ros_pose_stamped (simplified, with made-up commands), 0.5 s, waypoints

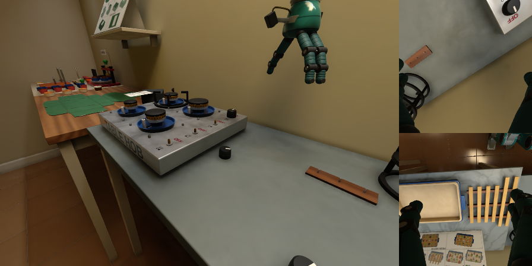R 238 -434 274, 0 0 -100, 0 100 0, 126, tips 0 -75 146, 12 74 147, -12 74 147. L 627 206 194, -1 0 -100, 64 77 0, 126, tips 0 93 134, 12 -91 135, -12 -91 135. Base. Head 45 26. Camera 173 66 241, 63 64 -44, 71 -71 0
right_pose: {position: {x: 0.2377, y: -0.4341, z: 0.2740}, orientation: {x: -0.001, y: 1.000, z: 0.001, w: 0.002}}
right_gripper: {position: 0.1261}
right_thumb: {thumb_x: 0.0000, thumb_y: -0.0749, thumb_z: 0.1456}
right_index: {index_x: 0.0115, index_y: 0.0737, index_z: 0.1467}
right_middle: {middle_x: -0.0115, middle_y: 0.0737, middle_z: 0.1467}
left_pose: {position: {x: 0.6268, y: 0.2060, z: 0.1943}, orientation: {x: -0.341, y: -0.940, z: 0.000, w: 0.005}}
left_gripper: {position: 0.1261}
left_thumb: {thumb_x: 0.0000, thumb_y: 0.0927, thumb_z: 0.1336}
left_index: {index_x: 0.0115, index_y: -0.0910, index_z: 0.1354}
left_middle: {middle_x: -0.0115, middle_y: -0.0910, middle_z: 0.1355}
base: {forward: 0.0000, left: 0.0000, turn_left: 0.000}
head: {pan: 0.787, tilt: 0.453}

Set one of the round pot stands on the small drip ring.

right_pose: {position: {x: 0.2374, y: -0.4346, z: 0.2741}, orientation: {x: -0.001, y: 1.000, z: 0.001, w: 0.002}}
right_middle: {middle_x: -0.0115, middle_y: 0.0736, middle_z: 0.1468}
left_pose: {position: {x: 0.6265, y: 0.2053, z: 0.1946}, orientation: {x: -0.341, y: -0.940, z: -0.001, w: 0.005}}
left_thumb: {thumb_x: 0.0000, thumb_y: 0.0931, thumb_z: 0.1336}
left_index: {index_x: 0.0115, index_y: -0.0911, index_z: 0.1353}
left_middle: {middle_x: -0.0115, middle_y: -0.0914, middle_z: 0.1353}
base: {forward: -0.0117, left: -0.0409, turn_left: -0.185}
head: {pan: 0.784, tilt: 0.453}
